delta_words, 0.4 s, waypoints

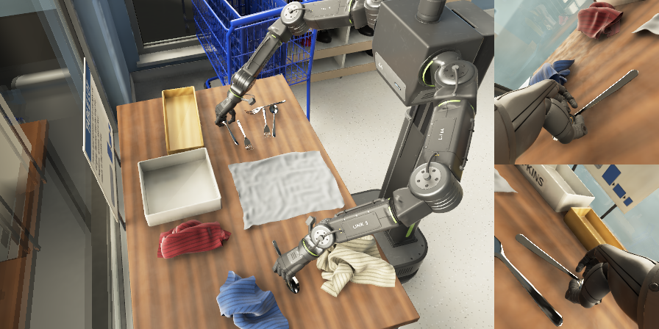R -121 1093 1219, 1 100 0, -90 0 -44, 8, tips 15 25 90, 15 54 91, 5 36 62, -8 34 56, -17 32 50. L 83 1092 571, 0 100 0, 96 0 30, 7, tips 14 -25 91, 15 -54 92, 5 -37 62, -8 -34 56, -18 -33 50. Base. Camera 1906, -2 74 68, 100 3 0

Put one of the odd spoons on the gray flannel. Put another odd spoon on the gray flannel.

R left 1 down 4 tipaway 0t499500499i500500500m500500501r500500501l500500500 L down 4t500500500i499500500m500500500r500500500l500500501 B500500500
